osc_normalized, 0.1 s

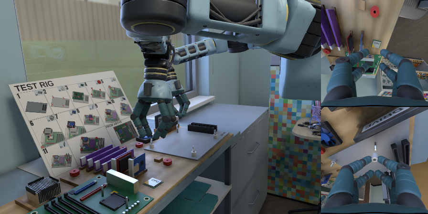R 493 -44 93, -34 15 -93, -40 -92 0, 10, tips 19 -13 131, 19 14 131, -19 8 129, -19 -9 129. L 380 275 134, -5 24 -97, -99 -17 0, 23, tips 18 20 131, 19 -19 131, -19 -19 131, -19 19 131. Base. Camera -5 783 342, 56 -80 -22, -82 -56 -5

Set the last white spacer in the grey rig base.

[-0.004, 0.004, -0.001, 0.000, 0.000, 0.000, 1.00, 0.000, 0.000, 0.000, 0.000, 0.000, 0.000, 0.000, 0.000, 0.000, 0.000, 0.000, 0.000, 0.000, 0.000, 0.000, 0.000, 0.000, 0.000, 0.59, 0.000, 0.000, 0.000, 0.000, 0.000, 0.000, 0.000, 0.000, 0.000, 0.000, 0.000, 0.000, 0.000, 0.000, 0.000]
